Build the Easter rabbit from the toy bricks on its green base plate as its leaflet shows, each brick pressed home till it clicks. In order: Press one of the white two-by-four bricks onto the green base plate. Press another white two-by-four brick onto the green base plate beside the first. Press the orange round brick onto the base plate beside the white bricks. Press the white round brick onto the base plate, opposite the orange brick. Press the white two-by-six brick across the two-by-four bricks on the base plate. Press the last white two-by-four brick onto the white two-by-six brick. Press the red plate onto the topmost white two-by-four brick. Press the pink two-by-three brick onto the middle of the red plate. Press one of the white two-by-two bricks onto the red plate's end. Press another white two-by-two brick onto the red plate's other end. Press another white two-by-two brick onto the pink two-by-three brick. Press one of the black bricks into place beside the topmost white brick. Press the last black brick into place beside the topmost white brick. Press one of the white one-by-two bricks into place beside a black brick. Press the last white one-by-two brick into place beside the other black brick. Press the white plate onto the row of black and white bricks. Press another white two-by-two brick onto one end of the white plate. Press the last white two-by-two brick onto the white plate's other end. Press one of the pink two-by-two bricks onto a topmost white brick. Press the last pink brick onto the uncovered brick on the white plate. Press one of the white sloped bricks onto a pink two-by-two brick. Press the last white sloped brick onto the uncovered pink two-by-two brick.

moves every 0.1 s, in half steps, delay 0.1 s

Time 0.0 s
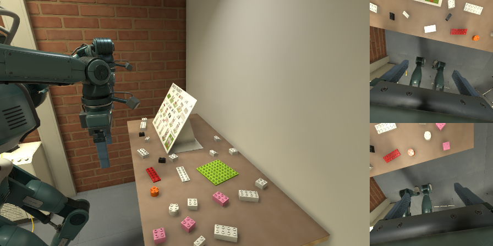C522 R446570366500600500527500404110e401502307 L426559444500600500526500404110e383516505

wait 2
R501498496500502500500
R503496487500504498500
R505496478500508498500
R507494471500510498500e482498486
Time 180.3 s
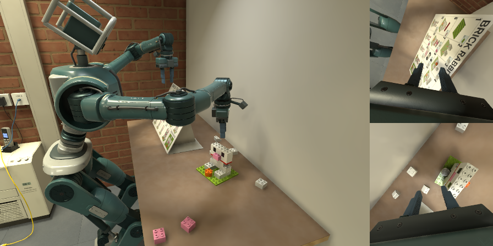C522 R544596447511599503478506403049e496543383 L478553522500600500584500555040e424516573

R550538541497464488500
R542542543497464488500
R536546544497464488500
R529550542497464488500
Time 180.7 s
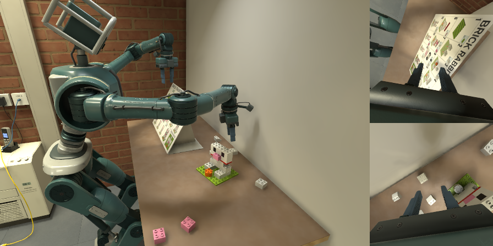C522 R555604455517598506504505400049e498547394 L478553522500600500584500555040e424516573

R522548536497468488500
R515544525498474490500
R508536516498482492500
R504530509499488494500
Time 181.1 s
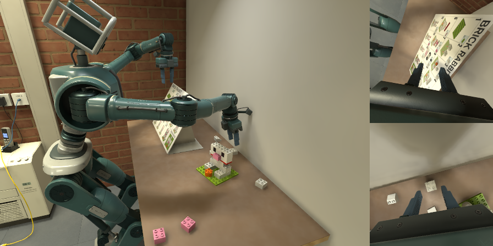C522 R560614462522597508528501404049e498552402 L478553522500600500584500555040e424516573

R501520504
R500514502
R500508500500498500500
R500504500
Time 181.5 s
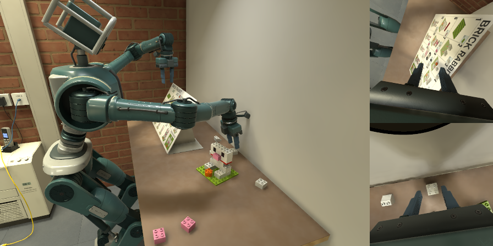C522 R560619463524597508533500406049e498555403 L478553522500600500584500555040e424516573

hold
hold
R500500500
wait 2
R501512498500502500500
R501526498502504500500
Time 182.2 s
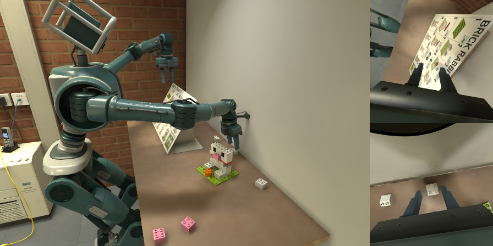C522 R560620463524597509534500406049e498555403 L478553522500600500584500555040e424516573

R502534500
R502532500
R500524500
R500514500
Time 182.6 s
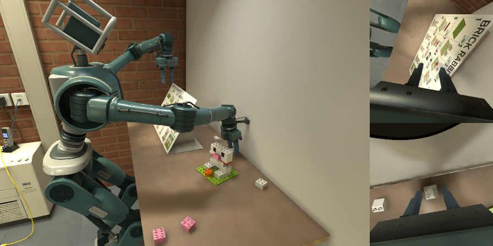C522 R561627463525597509532500405049e498559403 L478553522500600500584500555040e424516573

hold
hold
R499500502500500500472
hold
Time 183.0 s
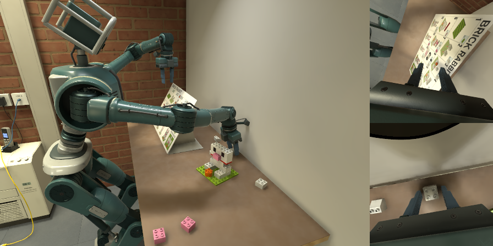C522 R561628463525597509532500405049e498559404 L478553522500600500584500555040e424516573

R500500500
hold
hold
hold
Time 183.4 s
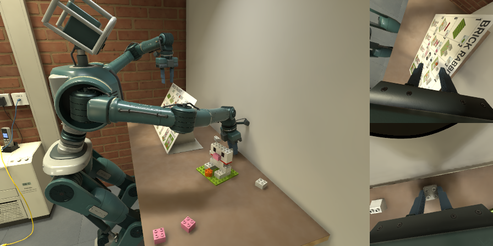C522 R561628463525597509532500405030e498559404 L478553522500600500584500555040e424516573

R500498500
R500486500500498500500
R498468499
R494448493500494500500
R488432486500492500500
